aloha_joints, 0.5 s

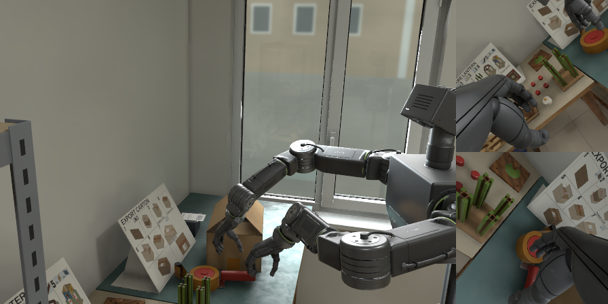R joints 91 36 -110 80 72 -70 70, 594 -230 1006, -32 1 -95, 87 -38 -30, 66, tips 13 0 105, 18 79 106, 3 79 105, -10 79 102, -24 80 90. L joints 88 30 -98 112 -130 69 -105, 510 16 1071, -1 -1 -100, -96 29 0, 36, tips 13 -15 104, 17 -64 105, 4 -64 105, -11 -64 102, -23 -66 91. Torso joints 840. Base. Camera 653 1112 1714, -3 -96 -26, -100 3 2
[1.539, 0.528, -1.703, 1.953, -2.272, 1.204, -1.838, 0.44, 0.013, -0.015, 0.104, 0.017, -0.064, 0.105, 0.004, -0.064, 0.105, -0.011, -0.064, 0.102, -0.023, -0.066, 0.091, 1.590, 0.636, -1.914, 1.392, 1.264, -1.220, 1.224, 0.82, 0.013, 0.000, 0.105, 0.018, 0.079, 0.106, 0.003, 0.079, 0.105, -0.010, 0.079, 0.102, -0.024, 0.080, 0.090, 0.840, 0.000, 0.000, 0.000]

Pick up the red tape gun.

[1.527, 0.514, -1.714, 1.933, -2.295, 1.201, -1.832, 0.44, 0.013, -0.015, 0.104, 0.018, -0.064, 0.105, 0.004, -0.063, 0.105, -0.011, -0.064, 0.102, -0.023, -0.066, 0.091, 1.412, 0.620, -1.998, 1.259, 1.069, -1.259, 1.887, 0.82, 0.013, 0.000, 0.105, 0.018, 0.079, 0.106, 0.004, 0.079, 0.105, -0.010, 0.079, 0.102, -0.024, 0.080, 0.090, 0.840, 0.000, 0.000, 0.000]
